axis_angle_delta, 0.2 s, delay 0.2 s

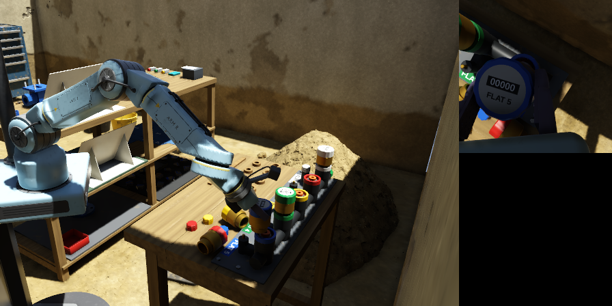R 634 -483 169, 65 -6 -76, -9 -100 1, 57. Base. Camera 341 -1201 674, 25 88 -41, 97 -26 3

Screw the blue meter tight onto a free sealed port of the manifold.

position: 0.7 0.1 -0.2; rotation: -0.18 -0.95 0.25 0.3; gripper: 4.9
base: 0.0 0.0 0.0
